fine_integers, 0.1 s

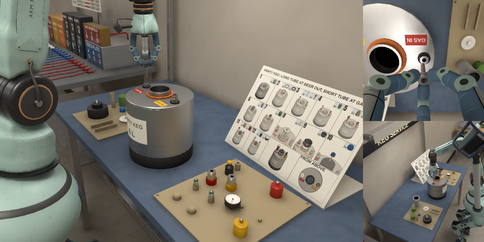R 358 118 288, 0 0 -100, 50 87 0, 13, tips 0 -14 146, 13 7 147, -12 7 147. Base. Camera -136 -755 556, 53 73 -43, 81 -59 1
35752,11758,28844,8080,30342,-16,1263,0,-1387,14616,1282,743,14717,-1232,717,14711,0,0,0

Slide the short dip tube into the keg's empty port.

35736,11828,28647,8083,30344,-5,5,0,-942,14406,297,397,14281,-261,325,14228,1,0,0
